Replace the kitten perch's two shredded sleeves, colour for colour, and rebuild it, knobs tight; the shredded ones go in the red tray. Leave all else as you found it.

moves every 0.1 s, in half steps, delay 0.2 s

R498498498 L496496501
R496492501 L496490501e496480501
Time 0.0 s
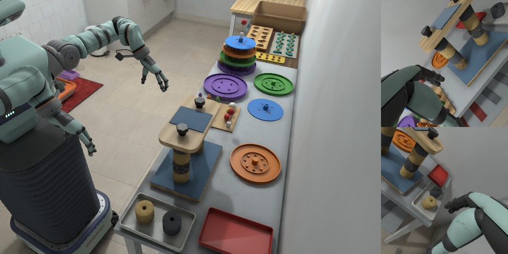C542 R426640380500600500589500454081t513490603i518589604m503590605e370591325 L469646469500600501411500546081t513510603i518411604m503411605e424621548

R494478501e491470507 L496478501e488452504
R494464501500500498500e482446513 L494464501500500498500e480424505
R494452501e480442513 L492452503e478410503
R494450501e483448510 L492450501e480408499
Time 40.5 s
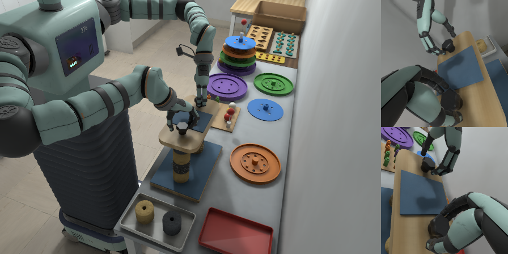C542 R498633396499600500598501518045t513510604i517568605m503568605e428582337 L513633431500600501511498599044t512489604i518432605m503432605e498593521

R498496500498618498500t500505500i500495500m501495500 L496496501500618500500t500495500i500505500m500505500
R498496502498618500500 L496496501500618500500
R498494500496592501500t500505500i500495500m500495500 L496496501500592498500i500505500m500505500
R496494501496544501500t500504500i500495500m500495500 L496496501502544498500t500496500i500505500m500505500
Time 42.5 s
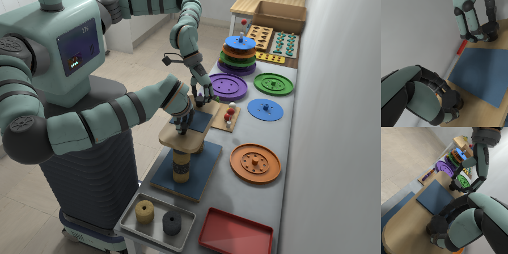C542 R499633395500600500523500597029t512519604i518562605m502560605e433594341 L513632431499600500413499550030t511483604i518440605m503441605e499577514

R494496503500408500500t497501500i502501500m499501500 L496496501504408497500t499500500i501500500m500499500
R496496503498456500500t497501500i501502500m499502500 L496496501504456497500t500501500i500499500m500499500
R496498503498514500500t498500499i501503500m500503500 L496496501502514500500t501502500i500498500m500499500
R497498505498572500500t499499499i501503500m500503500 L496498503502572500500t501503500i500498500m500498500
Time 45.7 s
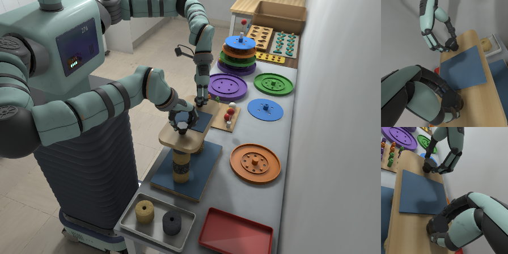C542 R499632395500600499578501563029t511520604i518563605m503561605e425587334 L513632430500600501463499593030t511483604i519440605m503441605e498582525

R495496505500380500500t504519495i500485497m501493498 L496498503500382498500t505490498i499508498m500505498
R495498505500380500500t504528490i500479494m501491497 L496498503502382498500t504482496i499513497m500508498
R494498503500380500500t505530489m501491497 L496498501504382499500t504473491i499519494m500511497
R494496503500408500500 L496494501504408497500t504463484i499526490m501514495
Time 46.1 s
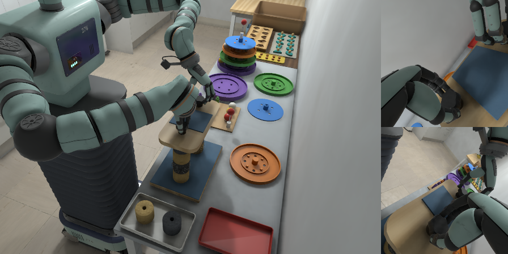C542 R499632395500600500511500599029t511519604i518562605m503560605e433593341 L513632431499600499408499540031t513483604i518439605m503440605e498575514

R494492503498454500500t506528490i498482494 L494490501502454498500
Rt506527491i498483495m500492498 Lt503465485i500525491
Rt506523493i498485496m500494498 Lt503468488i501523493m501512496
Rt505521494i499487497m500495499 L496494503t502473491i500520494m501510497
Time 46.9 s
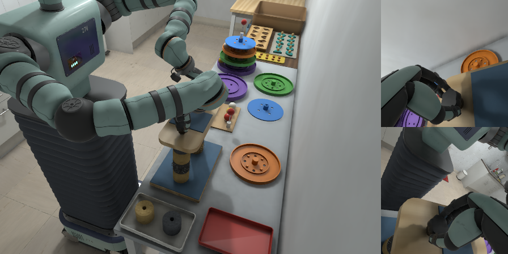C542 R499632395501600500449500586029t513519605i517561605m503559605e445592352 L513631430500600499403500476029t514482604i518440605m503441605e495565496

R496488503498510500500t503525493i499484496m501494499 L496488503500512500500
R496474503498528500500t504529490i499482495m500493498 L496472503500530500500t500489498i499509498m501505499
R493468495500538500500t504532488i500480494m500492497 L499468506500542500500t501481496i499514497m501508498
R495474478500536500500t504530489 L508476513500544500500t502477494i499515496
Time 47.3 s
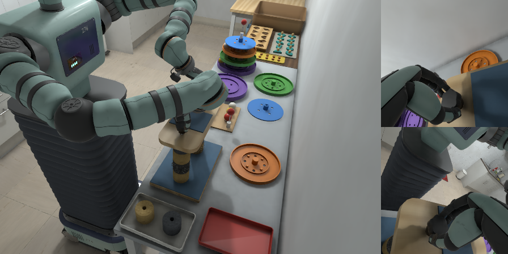C542 R499631395501600500451500587029t513519604i517561605m503559605e444591352 L513631430500600500402500480031t513483604i518439606m503440605e495565497

R498486456500534502500t503528490i499480494 L519486522500550500500t502475492i499516495m500509497
R498494430500538502500t503526491i499482495m501493498 L530494530500560500500t501477494i499514496m500508498
R498498411500540500500t503523493i499484496m501494499 L535498538500566500500m500508497
R495502404500542500500t503520494i499486497m500495499 L534498540500568500500t502476493i499516495
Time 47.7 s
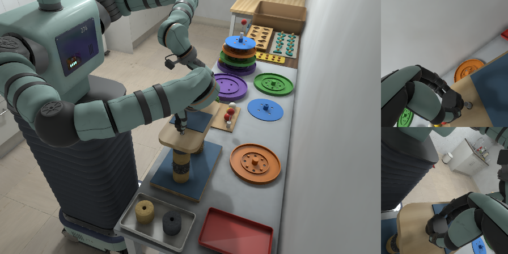C542 R498626388500600500481500598028t513520604i518562605m503559605e436589343 L516626434500600500402500520029t513483604i518441606m503441605e498571515

R496520412500540500500t502518495i499488497m500496499 L531498538500568500500t502477493i499515496m501508497
R500548429498536500500t502516496i499489498 L531496538500568500500t501479494i499513496
R506572453498530500500t501514497m500497499 L533498538500568500500t501481495i500512497m501506498
R509588475500522498500t501515496e494542499 L535502538500568500500t501482496i500511497
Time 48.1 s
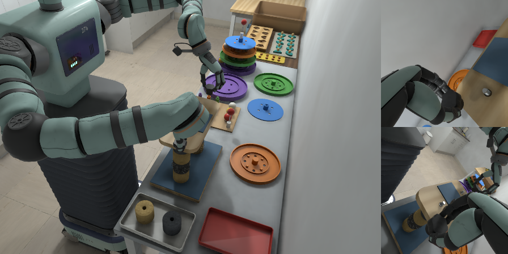C542 R498630368500600500511500599029t513520604i518562605m503560605e426592336 L523626442499600501424499565029t513483605i517441605m503442605e496579533

R511596488500516498500t502519495i499486497m500495499e501546506 L537510535498568498500
R511596494498516500500t502521494i499485496m501494498e504550512 L535522532498570498500
R510596499498514500500t502524493i500483496m501493498e508552517 L530544526500566498500
R510596503500514498500t502524492i500483495e511552521 L522572515500558498500
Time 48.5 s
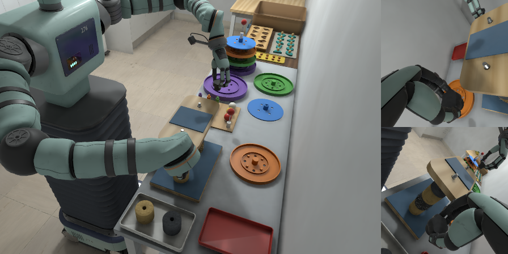C542 R500647363500600500526500597029t513519604i518562606m503560605e425599336 L530627449499600500460500592029t513483605i518441605m503441605e494584538

R517590518500512498500 L517592506500550498500
R524580539500508498500 L514600500502542498500t501480495i499512497
R526566557 L512604498502538498500
R527552565t503524492 L512604496500536498500
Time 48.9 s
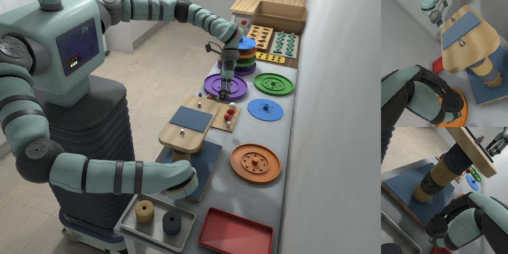C542 R505671365500600500537500593028t512520604i518562605m504560605e429613342 L537645452499600500507500600029t513483605i518441605m503442605e496601531

R522538558 L504600483500532498500
R513530539t503523493 L493592463502526498500
R505526522 L482580444502518498500t502479495m501507498
R501522508t503521494i499485496m500494498 L474562431
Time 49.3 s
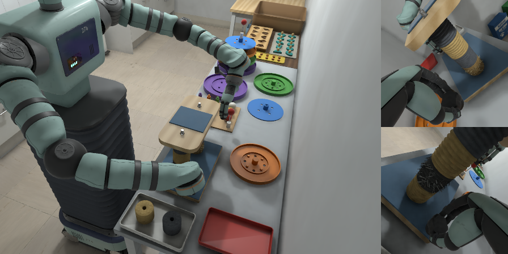C542 R510683377500600500537500593028t512520604i518562605m504560605e434619351 L539668449499600499532501595029t513483605i518441605m503441605e495614515

R498514502500502500500t503520494i499486497 L473546435
R496504503t502518495i499487497m500495498 L480534454t502480495
L487528476
Rt502519495i499486497 L493524491500500498500t501484496i499510497m500506498
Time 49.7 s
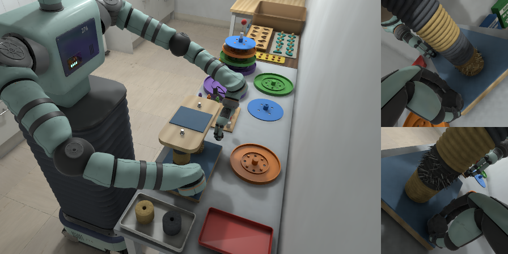C542 R511688379500600500538500593029t513520604i518562605m503560605e435622353 L534682436499600500538500593029t513483605i518441605m503441605e492619500

Rt502522493i499484496m500494498 L496518499t501487497i499508498m500505498
Rt502524492i499483495m500493498
Lt501484496i499510498m501506498
Rt503526491i499481495 Lt502479495i499513497m501507498
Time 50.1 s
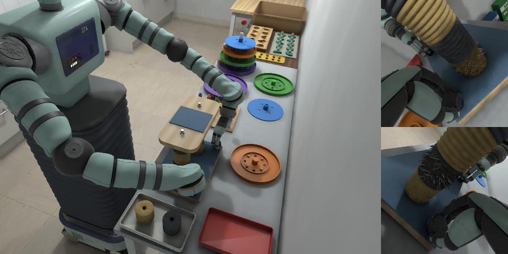C542 R511688379500600500538500592029t513520604i518562605m503560605e435622353 L534688433500600500538500593030t513483604i518441605m503441605e490621495

Rm501492498 Lt502477493i499514496m501508497
Lt502476493i499515496
Lt502477494i499514496
Rt503524492i500482495m500493497 L497496505t502478494
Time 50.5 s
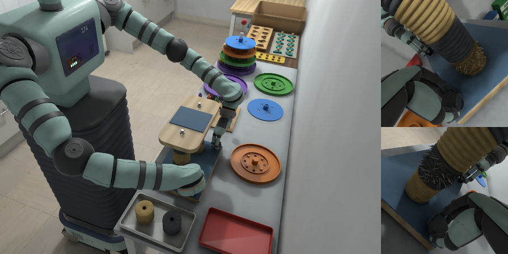C542 R511688379500600500538500592028t513520604i517562605m503560605e435622353 L534688433500600500538500593029t513483604i518441605m503441605e490621496

Rt502522493i500484496m500494498
Rt502520494i499485496 Lt501480495i499512497m501507498
R498498502t502519494 Lt501481495
Rt502519495m501495499 Lt501482495i499511497m501506498
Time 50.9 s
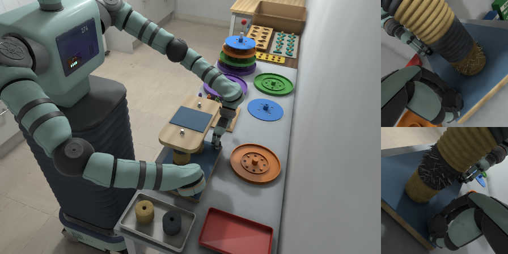C542 R511688379500600500538500592028t513520604i518562605m503560605e435622353 L534688434500600500538500593029t513483604i518441605m503441605e490621496

Rt501515497i500489498m501496499 Lt501487497i499508498m500505498
R498496502500498500500t500505499i500497500m500499500 Lt500495499i500503499m500502499
Rt501500500i500501500m500501500 L498496502500498500500t500501500i500499500m500499500
Rt500499500i500502500 L498496502500500500500t500501500i500499500
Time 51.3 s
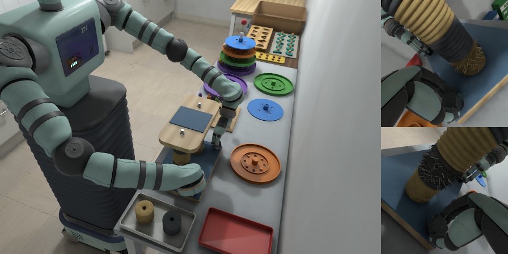C542 R511688379500600500537500593030t512519605i518562605m503560605e436622354 L534688434500600500538500593030t513484604i518440605m503441605e490621496

Rt500499500i500502500m500502500 L496496503t500501500i500498500m500498500
R498498500500502500500t500498500i500502500m500503500 Lt500502500i500498500m500497500
R496494499t500493500i500505500m500506500 L496492503t500505500i500494500m500494500
R491476493t500492500i500507500m500507500 L498476512t500506500i500493500m500493500
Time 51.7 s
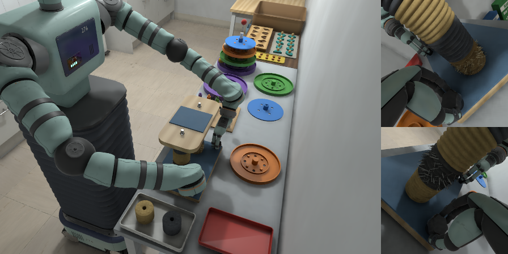C542 R511688379500600500537500593033t513517605i518565605m503562605e436622354 L534688434500600500538500593034t513486604i518438605m504439605e490621496

R486458484497500496500t500497500i500502500m500502500 L499458524500502498500t500504500
R474446471495502493500t500495500i500505500m500505500e465468448 L500446544501506494500t500501500e519476568
R462442459492506487500t500491500i500509500m500509500 L501444564503508490500
R449440449487508480500t500486500i500514500m500514500 L495444579504514485500
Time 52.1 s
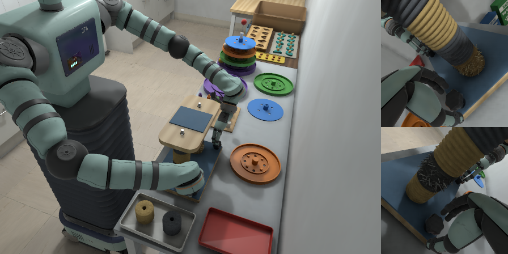C542 R508681375503600498539501592045t513511605i518570605m503568605e431617346 L534680439502600501540498592046t513491604i518431605m503432605e493618506

R438442446484510474500i500509500 L487446583505522479500t500496500i500503500m500503500
R426448460480514468500i500503500 L473454570506530473500t500493500m500502500
R418454475474516461500 L461464556506538469500t501479496i499513498m500507499
R417462495474516457500 L453472541506544467500t500497500i500502500m500501500
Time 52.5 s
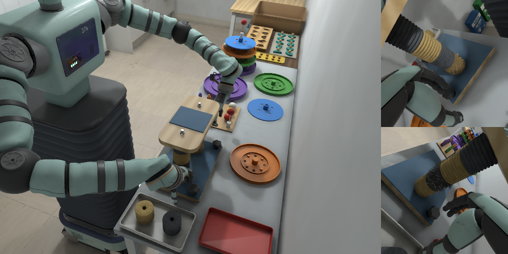C542 R498670364518597487546503589071t512498605i518582606m503580605e416611334 L533671454516599503550490586043t513489604i518433605m503433605e494613523

R419470511474514457500 L451478529506544467500t500503500m500501500
R422474517474514457500 L451484523506544467500
R428476516474514459500 L450486519504544467500
R443478512479512465500 L450488515504544467500
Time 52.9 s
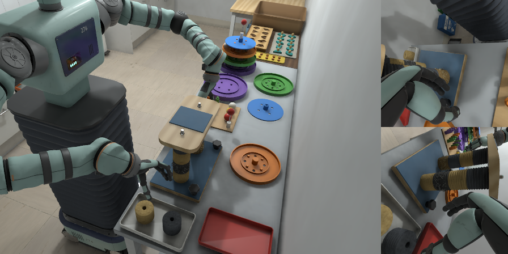C542 R481662362544583465557504582072t512497605i518581606m503581605e391603325 L524665461541591498569471566034t513483604i518436605m503436605e491609538

R459482508484510474500 L449486513505544465500
R478490503490508485500 L449486509505542465500
L448484501503540465500
R500500498 L449482493503538463500
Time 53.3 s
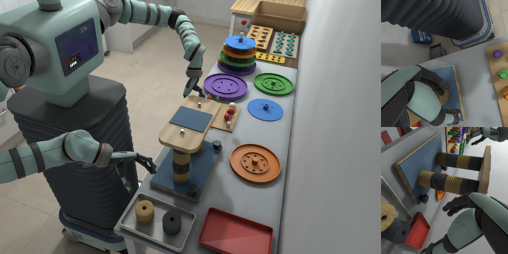C542 R470657364558564451565500576072t513497605i518581606m503581605e372611327 L512662464563576481576446537037t513485604i518435605m503436605e487607548

L447480483504538459500
L447476467504534457500
L445472451502530455500
L445472437502528453500
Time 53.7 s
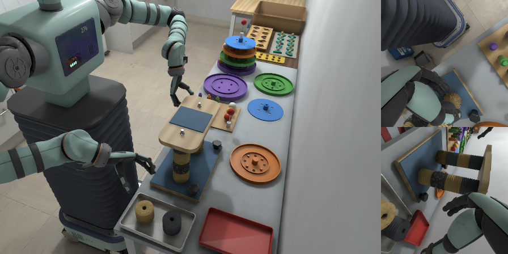C542 R470658364558564450565500576072t513497605i518581606m503581605e371612327 L503658460574558466565426517037t513485604i518435605m503436605e486608549

L446470429499526452500
L447468424499524452500
L449466420499520452500
L465466418502508455500e499540375
